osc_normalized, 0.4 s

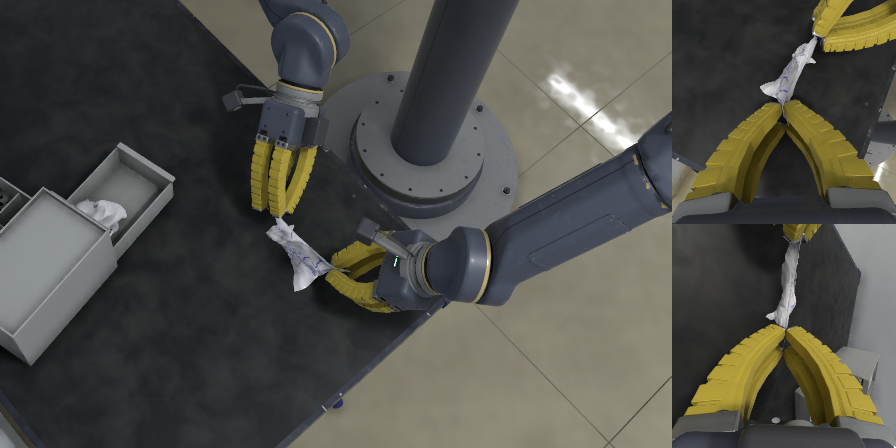R 662 100 34, 63 38 -67, 74 -3 67, 0. L 661 232 28, 21 -61 -77, -88 -46 12, 0. Camera 1103 449 1115, -40 -22 -89, -68 73 12

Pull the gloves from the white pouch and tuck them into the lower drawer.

[-0.004, -0.004, 0.003, -0.001, -0.024, -0.008, 1.00, -0.003, 0.001, -0.001, 0.000, 0.000, 0.000, 1.00]
